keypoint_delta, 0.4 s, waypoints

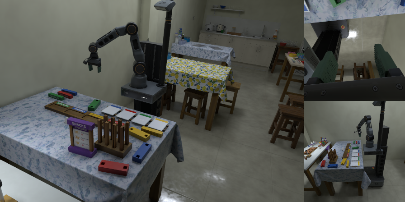R -429 560 1734, 3 100 9, -94 -1 34, 71. Base. Camera 839, 3 42 91, 100 -8 0

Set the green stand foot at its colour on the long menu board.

R507632394507494551500494523
